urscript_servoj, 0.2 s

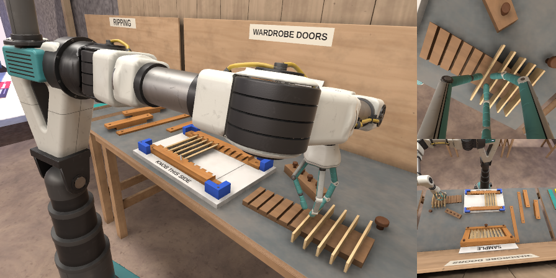R joints 84 106 -94 96 -89 77 -89, 309 -614 62, 0 0 -100, -19 -98 0, 21, tips 0 -18 200, 15 8 199, -15 8 199. Torso joints 320. Base. Camera -351 -692 549, 77 47 -42, 53 -85 0
servoj([1.4594, 1.8515, -1.6344, 1.6826, -1.5596, 1.3401, -1.5480])
rq_move(224)
set_thumb([0.000, -0.018, 0.200])
set_index([0.015, 0.008, 0.199])
set_middle([-0.015, 0.008, 0.199])
set_torso([0.320])
set_base([0.000, 0.000, 0.0000])

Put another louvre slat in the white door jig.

servoj([1.4500, 1.8422, -1.6545, 1.6736, -1.5594, 1.3118, -1.5478])
rq_move(223)
set_thumb([0.000, -0.017, 0.200])
set_base([0.000, 0.000, 0.0001])
